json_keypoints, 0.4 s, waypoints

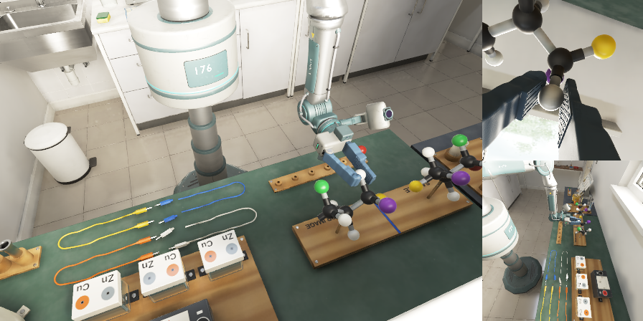R 699 148 181, 98 -17 -10, 17 99 -1, 20. Base. Camera 914 -286 683, -61 31 -73, 49 87 -4
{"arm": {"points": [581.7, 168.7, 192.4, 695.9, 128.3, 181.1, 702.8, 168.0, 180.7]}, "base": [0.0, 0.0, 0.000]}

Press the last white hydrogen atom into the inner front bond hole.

{"arm": {"points": [587.5, 166.5, 189.3, 703.6, 137.1, 176.8, 706.9, 157.0, 176.8]}}
